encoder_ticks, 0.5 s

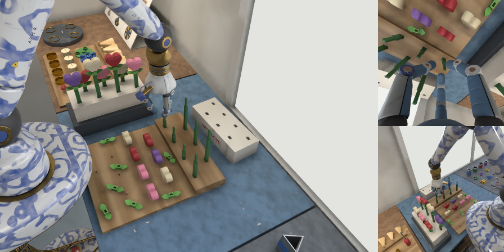R joints -10 30 -1 113 0 37 -75, 482 68 137, 0 -1 -100, 10 99 -1, 24, tips 0 -20 147, 17 10 147, -18 10 147. Torso joints 588. Base. Camera 149 -572 792, 40 58 -71, 84 -54 4
1937,2386,2042,3329,2046,2474,1197,24,0,-20,147,17,10,147,-18,10,147,588,0,0,2048

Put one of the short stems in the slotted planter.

1937,2387,2042,3328,2046,2474,1198,25,0,-20,147,18,10,147,-18,10,147,588,17,19,2049
